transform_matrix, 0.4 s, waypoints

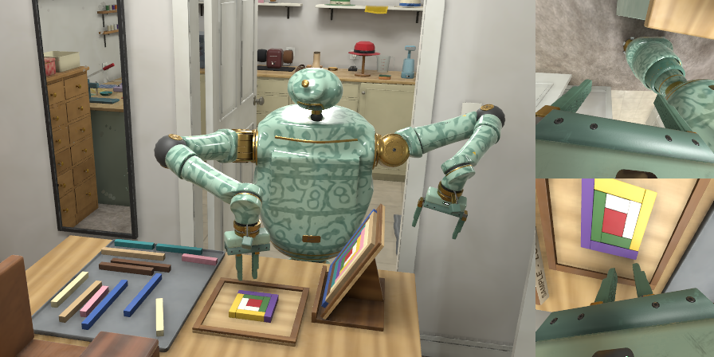R 510 -177 67, 0 1 -100, 32 -95 -1, 28. L 259 361 111, -22 -15 -96, -21 -96 20, 110. Base. Camera 1842 -63 806, -94 -5 -33, -6 100 2
right matrix: 0.947 0.321 -0.002 0.510 0.321 -0.947 0.010 -0.177 0.002 -0.010 -1.000 0.067; gripper: 0.028
left matrix: 0.951 -0.212 -0.224 0.259 -0.248 -0.957 -0.147 0.361 -0.183 0.196 -0.963 0.111; gripper: 0.110
base: 0.000 0.000 0.000

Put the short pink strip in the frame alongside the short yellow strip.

right matrix: 0.714 0.700 -0.004 0.433 0.700 -0.714 0.001 -0.247 -0.003 -0.003 -1.000 0.067
left matrix: 0.951 -0.212 -0.224 0.259 -0.248 -0.958 -0.146 0.361 -0.184 0.194 -0.964 0.111
